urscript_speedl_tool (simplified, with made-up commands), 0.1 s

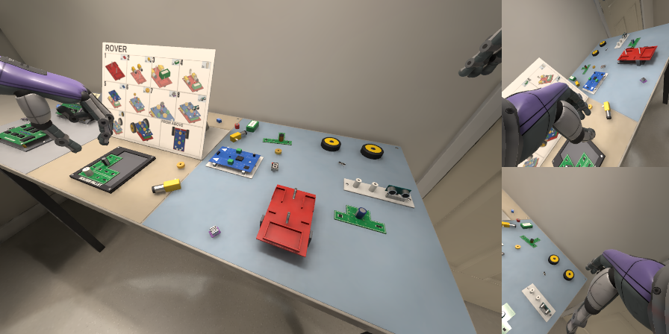R 366 73 282, 0 100 0, 9 0 100, 96, tips 15 -12 123, 21 106 124, 4 106 125, -13 107 122. L -296 179 282, 0 100 0, -76 0 -65, 26, tips 15 -26 125, 23 -67 125, 6 -67 125, -10 -40 66. Head 5 41. Camera 341, 0 65 76, 100 0 0

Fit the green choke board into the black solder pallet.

right: speedl(in_tool([-0.048, -0.027, 0.000, 0.00, 0.00, 0.11]), a=5)
right: rq_move(0)
right: set_thumb([0.000, 0.000, 0.000])
right: set_index([0.000, 0.000, 0.000])
right: set_middle([0.000, 0.000, 0.000])
right: set_ring([0.000, 0.000, 0.000])
left: speedl(in_tool([0.007, -0.054, 0.000, 0.00, 0.00, 0.11]), a=5)
left: rq_move(185)
left: set_thumb([0.000, 0.000, 0.000])
left: set_index([0.000, 0.000, 0.000])
left: set_middle([0.000, 0.000, 0.000])
left: set_ring([0.000, 0.000, 0.000])
set_head([0.00, 0.00])
